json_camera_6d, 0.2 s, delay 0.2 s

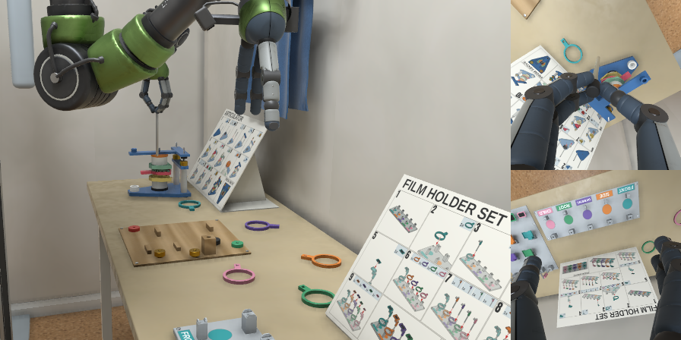R 5 -78 722, -3 97 22, -21 -22 95, 126, tips 0 -75 146, 12 74 147, -12 74 147. L -299 -187 1668, 2 98 19, -91 -6 41, 4, tips 0 11 144, 12 -11 146, -12 -8 146. Base. Camera 481, 3 -98 -22
{"right": {"position": [0.005, -0.078, 0.722], "rotation": [-0.978, 0.013, -0.209, -0.207, -0.224, 0.952], "gripper": 0.126, "thumb": [0.000, -0.075, 0.146], "index": [0.012, 0.074, 0.147], "middle": [-0.012, 0.074, 0.147]}, "left": {"position": [-0.299, -0.187, 1.668], "rotation": [-0.416, 0.181, -0.891, -0.909, -0.064, 0.412], "gripper": 0.004, "thumb": [0.000, 0.011, 0.144], "index": [0.012, -0.011, 0.146], "middle": [-0.012, -0.008, 0.146]}, "base": [0.000, 0.000, 0.000]}

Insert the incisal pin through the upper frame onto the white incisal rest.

{"right": {"position": [0.004, -0.078, 0.722], "rotation": [-0.978, 0.013, -0.209, -0.207, -0.223, 0.953], "gripper": 0.126, "thumb": [0.000, -0.075, 0.146], "index": [0.012, 0.074, 0.147], "middle": [-0.012, 0.074, 0.147]}, "left": {"position": [-0.374, -0.227, 1.739], "rotation": [-0.202, 0.205, -0.958, -0.979, -0.020, 0.202], "gripper": 0.000, "thumb": [0.000, -0.003, 0.138], "index": [0.012, 0.002, 0.141], "middle": [-0.012, 0.003, 0.141]}, "base": [0.000, 0.000, 0.000]}
